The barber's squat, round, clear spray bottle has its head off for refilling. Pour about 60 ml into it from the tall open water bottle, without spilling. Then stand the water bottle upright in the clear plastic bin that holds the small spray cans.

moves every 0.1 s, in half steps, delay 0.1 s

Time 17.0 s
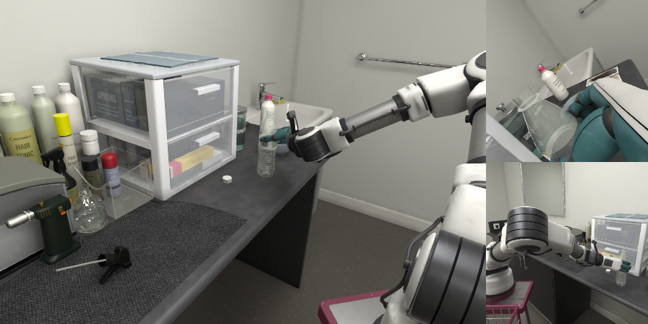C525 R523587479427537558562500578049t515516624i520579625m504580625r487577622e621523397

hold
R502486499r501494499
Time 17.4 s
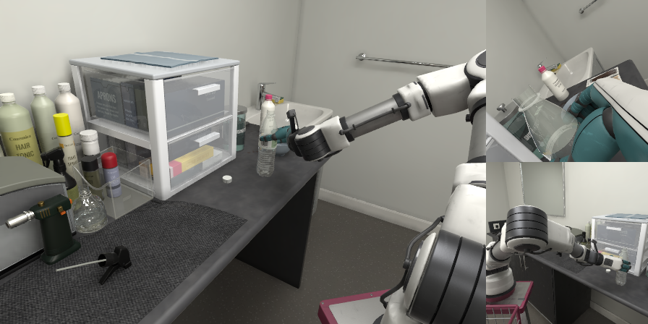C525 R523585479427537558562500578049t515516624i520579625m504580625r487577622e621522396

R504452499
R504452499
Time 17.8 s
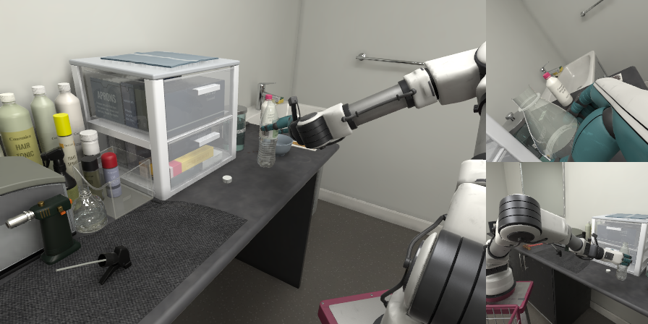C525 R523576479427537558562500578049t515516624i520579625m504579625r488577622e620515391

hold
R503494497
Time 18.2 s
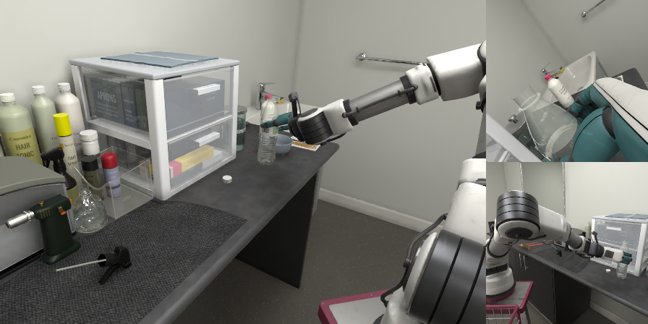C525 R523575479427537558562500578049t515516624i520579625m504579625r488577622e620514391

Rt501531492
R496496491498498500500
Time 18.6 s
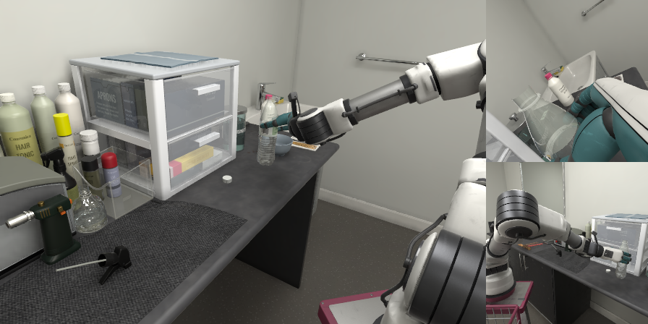C525 R522575478427538556561501579049t515516624i520579625m504579625r488577622e620514391

R456494446485484492500
R446492435482482489500
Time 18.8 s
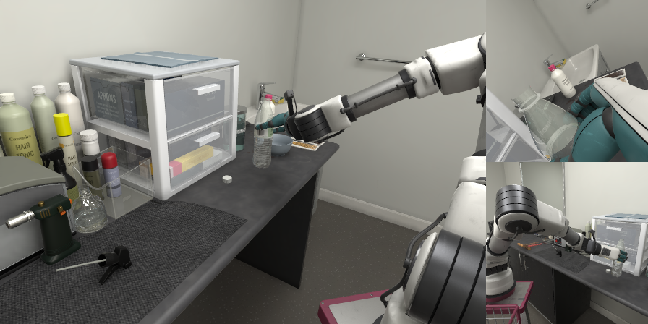C525 R517575473425542551557504582049t515516624i520579625m504579625r488577622e618511389

R436494425478478488500
R433494422478476488500
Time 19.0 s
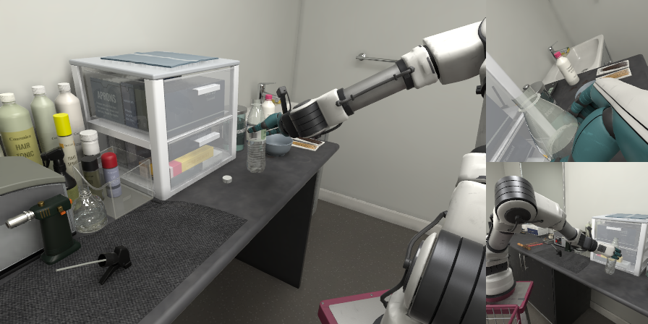C525 R510575465423549542551507586049t515516624i520579625m504579625r488577622e614505386

R431494421478476488500
R433492422476476488500e437444462
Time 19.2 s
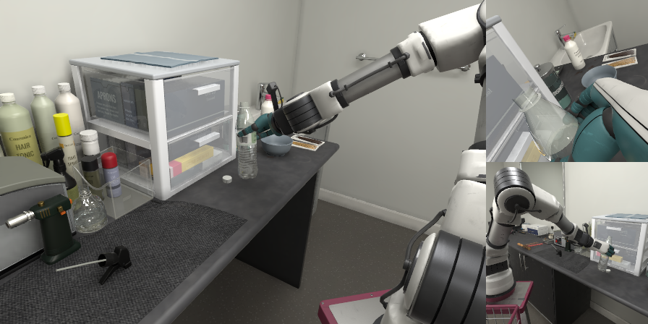C525 R503576456422555531544512589049t515516624i520579625m504580625r488577622e608499383

R431492421476476488500e431446456
R433494422476476488500
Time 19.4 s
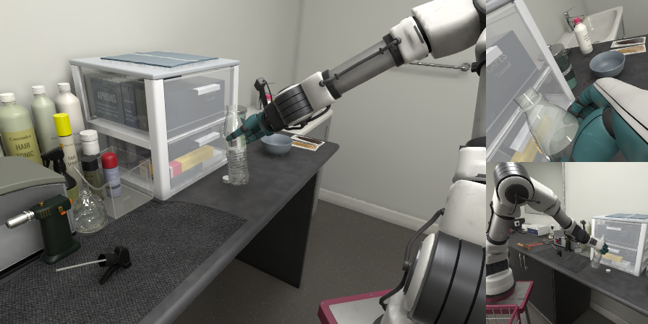C525 R493576445423562516535520592049t515516624i520579625m504580625r488577622e598490376

R431494421476476488500
R429494421478476488500e438474476
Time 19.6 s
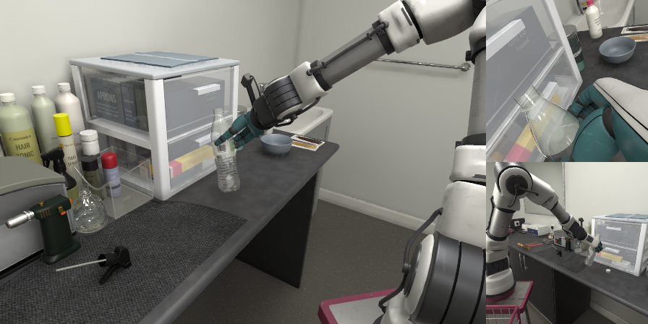C525 R487576438424565506529526592049t515516624i520579625m504580625r488577622e594487374

R430494423478478488500e469504515
R432496424476478488500e490528549
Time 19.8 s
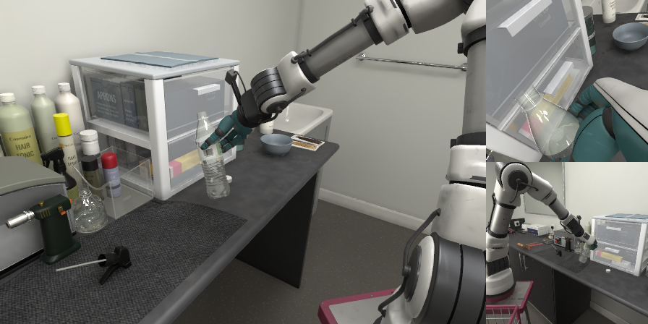C525 R479576430427568494523532592049t514516624i520579625m504580625r488577622e586484370

R429496421476476488500e493544570
R431498421476474488500e481550576
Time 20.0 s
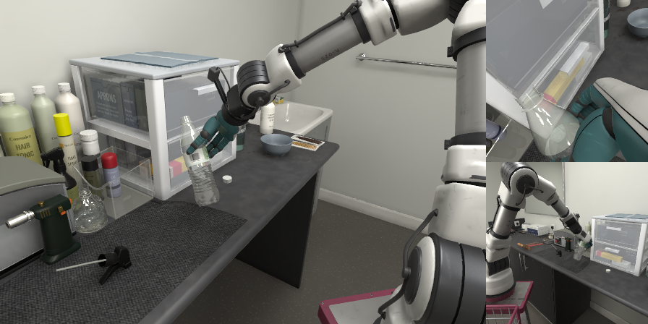C525 R471576421431570482517539591049t514516624i520579625m504580625r488577622e585486375

R429498421476474488500e465552574
R429496421476476488500
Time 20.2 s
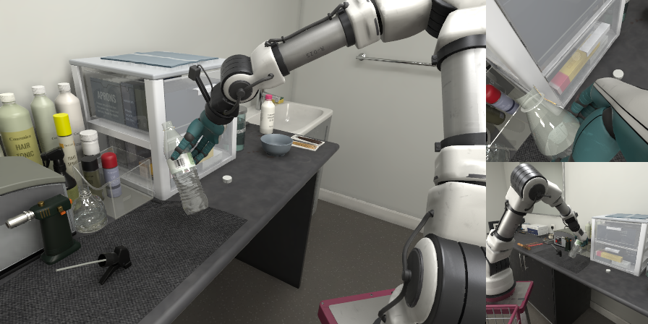C525 R463576412437571470510546588049t514516624i520579625m504580625r488577622e583491382

R427496420476476488500
R432498424478478488500
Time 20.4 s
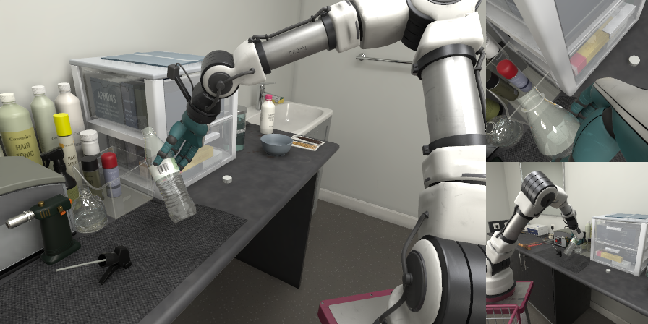C525 R455576403443571458505554584049t514516624i520579625m504580625r488577622e578496389

R441498432480480491500
R446496441483482492500
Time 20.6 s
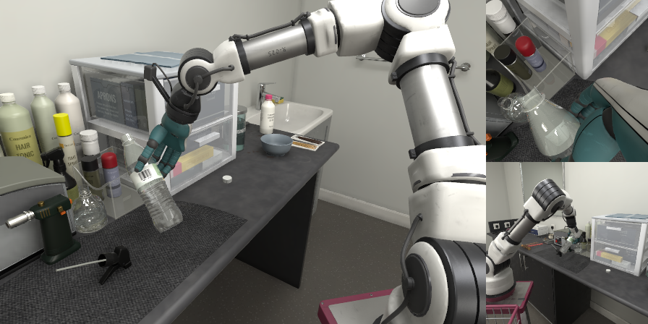C525 R447577395450569448500560580049t514516624i520579625m504580625r488577622e571501395

R453496449485484492500
R465496458487488495500e451526515
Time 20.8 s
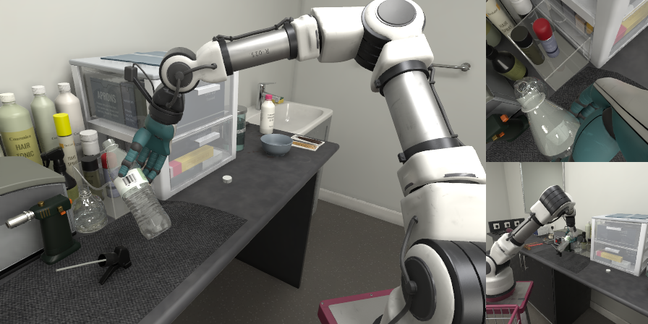C525 R441577388455567441497565576049t514516624i520578625m504580625r488577622e564506399

R475496469491492496500
R486496480495494497500
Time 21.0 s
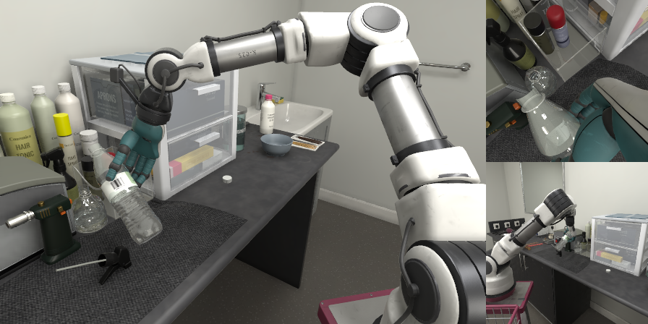C525 R438577384459565436495568573049t514516624i520578625m504580625r488577622e558509401

R496496491
R500496498498500500500
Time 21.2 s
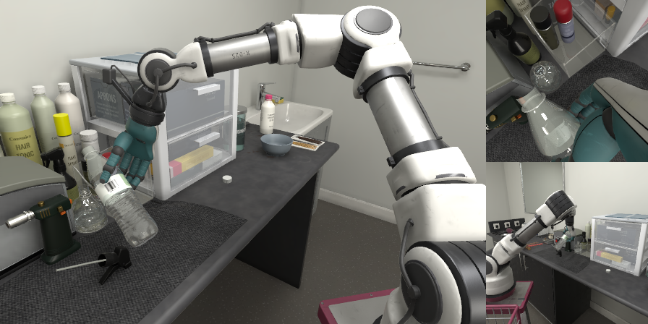C525 R436577383461565435494569572049t514516624i520578625m504580625r488577622e555510401

R502494499
hold
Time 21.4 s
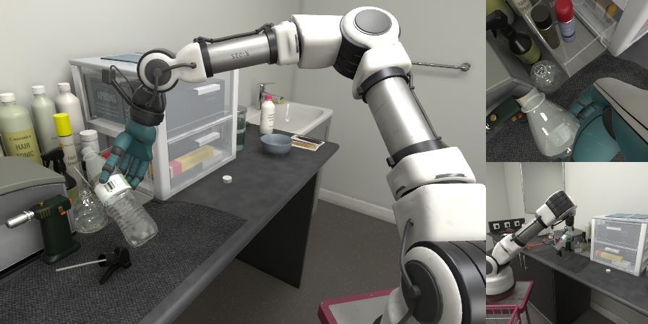C525 R436577383461565435494569572049t514516624i520578625m504580625r488577622e555510401

R501498502497500497500
R494504507494500492500t504531492i500482497r500495499
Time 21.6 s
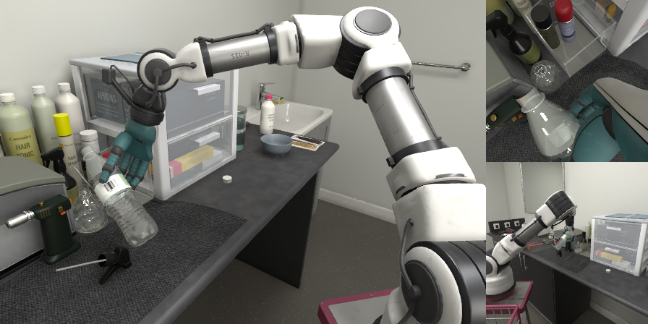C525 R436577383461565434495570572049t514516624i520578625m504580625r488577622e555510401

R486512513490500489500
R482518516487500485500
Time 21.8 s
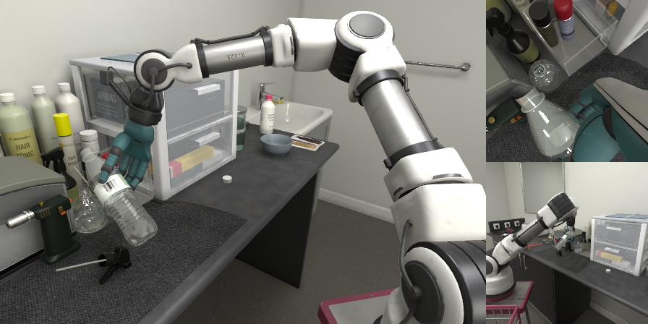C525 R435578384463564433497572570049t514516624i521579625m504580625r488577622e553512402

R481522520484500482500
R476524521482500479500
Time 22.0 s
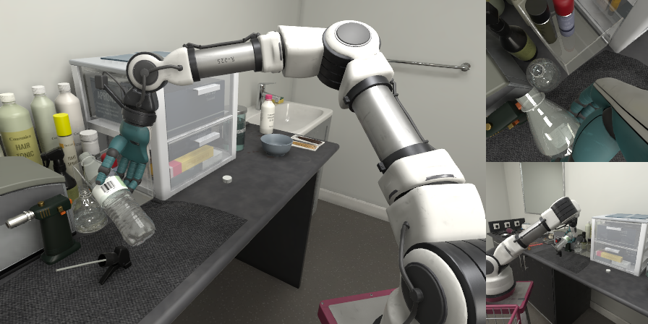C525 R432581386468562428503576564049t515516624i521579625m504580625r488577622e546519405

R479526519484502480500
R482526514486500482500
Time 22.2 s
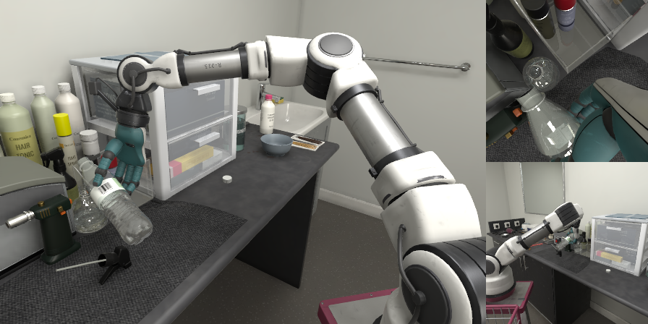C525 R430584388471560425508579561049t515516624i521579625m504580625r488577622e543522406

R489522512487500485500
R494520507489500487500t503534491i499479496m500487497
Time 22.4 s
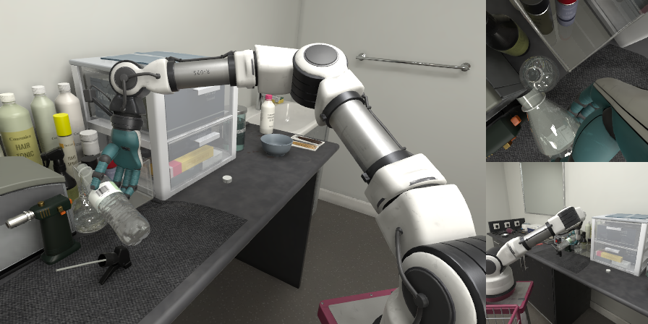C525 R428588390476557422514582555049t515516624i521579625m504580625r488577622e535529407

R497516503490500489500
R500512502492500492500
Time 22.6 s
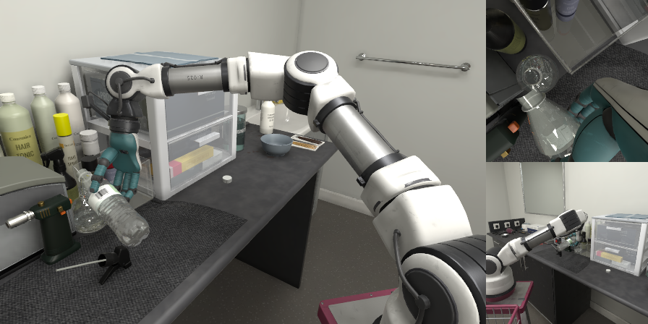C525 R428590390478555420516583553048t515516624i521578625m504580625r488577622e534530407

R500506500495500495500e484510498
hold
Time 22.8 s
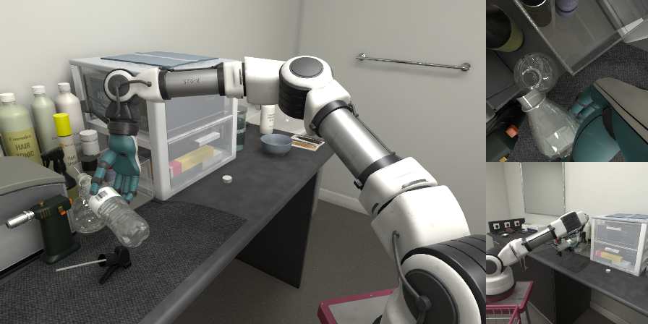C525 R427591391479554418519584551048t515516624i520578625m504580625r487577622e531533407

R502496499
hold
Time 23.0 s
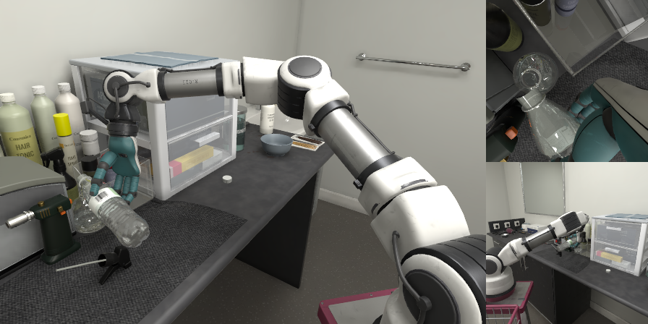C525 R427591391479554418519584551048t515516624i520578625m504580625r487577622e531532407

hold
hold
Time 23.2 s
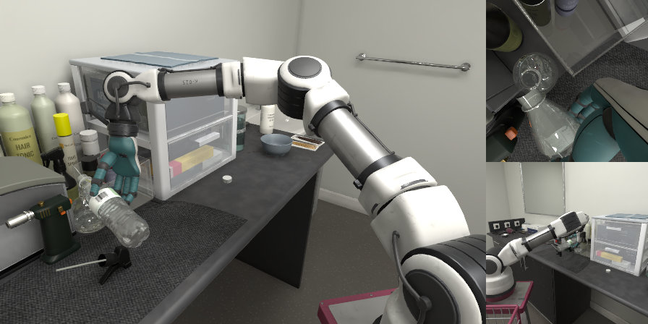C525 R427592391479554418519584551048t515516624i520578625m504580625r487577622e531533407

hold
R503498497497504495500
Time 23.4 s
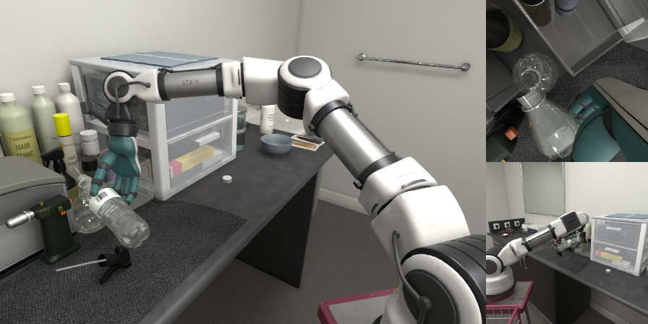C525 R427592391479554418519584551048t515516624i520578625m504580625r487577622e531533407

R503500495496506491500
R503496497497506489500
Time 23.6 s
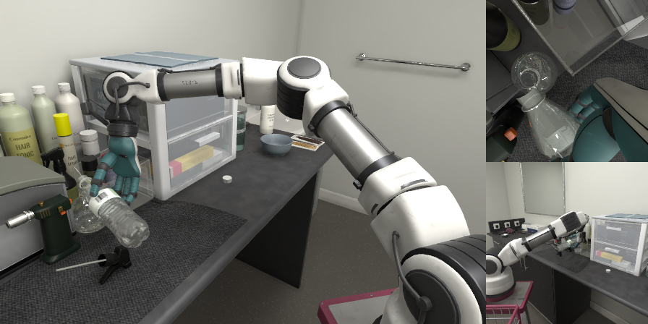C525 R427592390479553418522584549048t515516624i520578625m504580625r487577622e531533407

R502492499497502489500
R500490498498502491500
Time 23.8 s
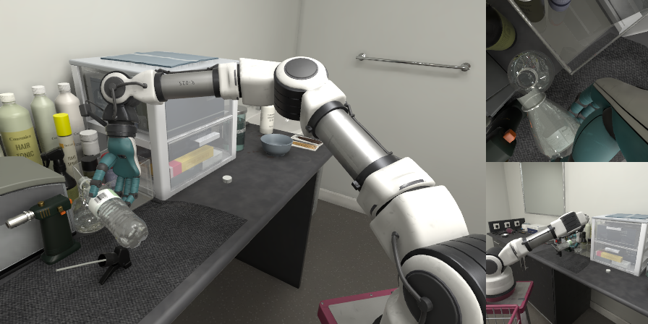C525 R427592390479553418526584548048t515516624i520578625m504580625r487577622e529533407

R501490496498502491500
R503490497498500493500
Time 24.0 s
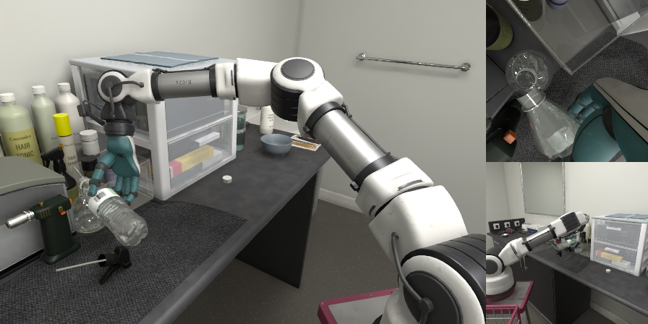C525 R427591390480554418529583547048t515516624i520578625m504580625r487577622e527533406

R502492499495500495500
R502492500
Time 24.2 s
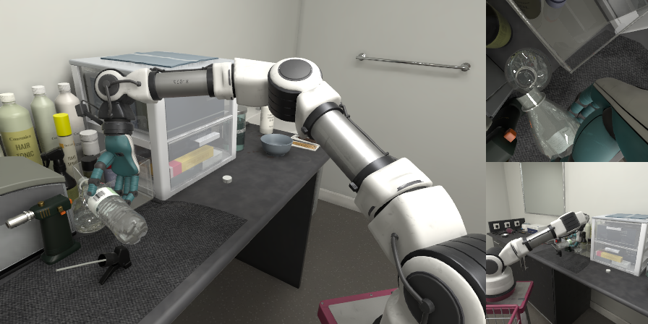C525 R427591390482553417531583547048t515516624i520578625m504580625r487577622e526533405

hold
hold
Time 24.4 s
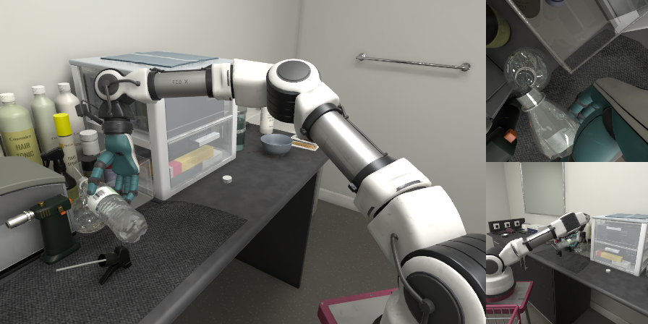C525 R427591390482552417532583545048t515516624i520578625m504580625r487577622e525534405

hold
hold
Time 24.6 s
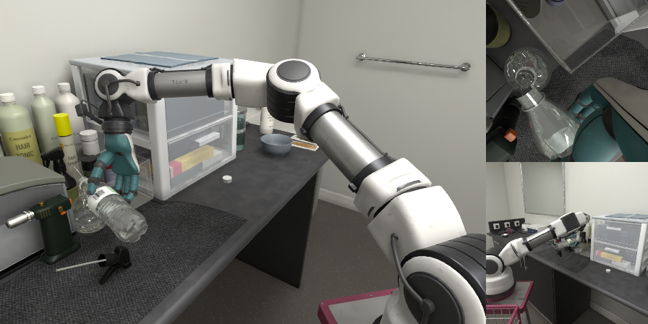C525 R427591390482552417531583545048t515516624i520578625m504580625r487577621e525534405

hold
hold
